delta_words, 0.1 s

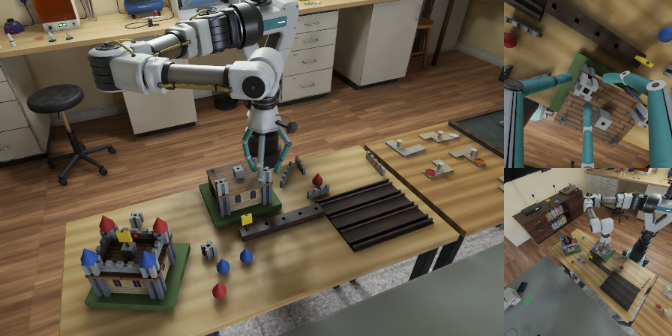R 10 594 744, -2 100 -1, -94 -2 -35, 53, tips 0 -35 200, 28 16 200, -28 16 200. Base. Camera 720, -2 61 79, 100 4 0

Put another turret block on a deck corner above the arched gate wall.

R right 1 up 7 close 1t500502500i500500500m501499500 B500500500
